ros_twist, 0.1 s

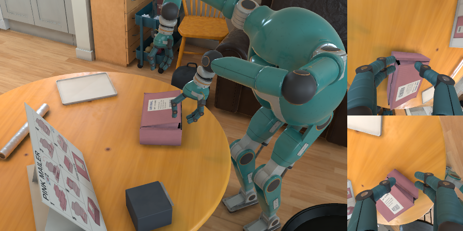R 470 -275 160, 23 6 -97, -95 -19 -23, 39, tips 0 -29 146, 12 28 146, -12 28 146. L 538 61 152, 33 -14 -93, 88 -31 36, 40, tips 0 29 146, 12 -28 147, -12 -28 147. Base. Camera 1098 989 970, -39 -69 -60, -88 46 4

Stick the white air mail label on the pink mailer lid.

right_twist: {linear: {x: 0.007, y: -0.029, z: -0.003}, angular: {x: -0.03, y: 0.09, z: -0.06}}
right_gripper: {position: 0.039}
right_thumb: {thumb_x: 0.000, thumb_y: 0.000, thumb_z: 0.000}
right_index: {index_x: 0.000, index_y: 0.000, index_z: 0.000}
right_middle: {middle_x: 0.000, middle_y: 0.000, middle_z: 0.000}
left_twist: {linear: {x: -0.079, y: 0.267, z: 0.021}, angular: {x: 0.07, y: 0.23, z: 0.16}}
left_gripper: {position: 0.040}
left_thumb: {thumb_x: 0.000, thumb_y: 0.000, thumb_z: 0.000}
left_index: {index_x: 0.000, index_y: 0.000, index_z: 0.000}
left_middle: {middle_x: 0.000, middle_y: 0.000, middle_z: 0.000}
cmd_vel: {linear: {x: 0.000, y: 0.000}, angular: {z: 0.00}}
